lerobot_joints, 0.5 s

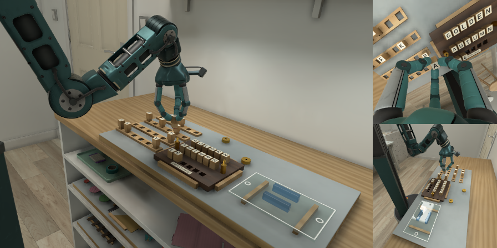R joints 54 15 115 22 -100 139, 335 -313 127, -8 -12 -99, -99 11 7, 17, tips 0 -18 153, 14 8 151, -14 8 152. Torso joints 752. Base. Camera -396 -437 402, 92 11 -37, 14 -99 6
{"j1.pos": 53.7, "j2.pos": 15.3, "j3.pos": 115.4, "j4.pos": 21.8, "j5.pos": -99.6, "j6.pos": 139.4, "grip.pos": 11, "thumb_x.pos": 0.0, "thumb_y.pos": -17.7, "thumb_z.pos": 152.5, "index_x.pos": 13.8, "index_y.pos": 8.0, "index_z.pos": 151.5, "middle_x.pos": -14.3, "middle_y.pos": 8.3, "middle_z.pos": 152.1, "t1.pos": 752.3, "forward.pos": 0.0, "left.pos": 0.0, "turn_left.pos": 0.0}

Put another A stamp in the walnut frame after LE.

{"j1.pos": 73.3, "j2.pos": 13.3, "j3.pos": 115.8, "j4.pos": 31.8, "j5.pos": -105.2, "j6.pos": 125.3, "grip.pos": 1, "thumb_x.pos": 0.0, "thumb_y.pos": -10.2, "thumb_z.pos": 149.1, "index_x.pos": 9.2, "index_y.pos": 3.9, "index_z.pos": 149.5, "middle_x.pos": -7.7, "middle_y.pos": 2.7, "middle_z.pos": 149.1, "t1.pos": 752.3, "forward.pos": 0.0, "left.pos": 0.0, "turn_left.pos": 0.0}
